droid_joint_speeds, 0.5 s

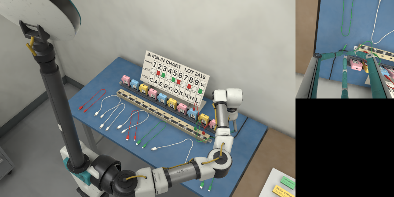R joints 93 44 -86 75 88 -93 -44, 696 -352 924, 0 0 -100, 25 97 0, 19, tips 0 -16 199, 14 7 200, -14 8 200. Torso joints 317. Base. Camera -284 -604 2300, 51 41 -75, 59 -81 -4

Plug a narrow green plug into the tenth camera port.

[-0.06, 0.01, 0.00, 0.02, -0.03, 0.07, 0.01, 0.89, 0.000, 0.000, 0.000, 0.000, 0.000, 0.000, 0.000, 0.000, 0.000, 0.000, 0.000, 0.000, 0.000]
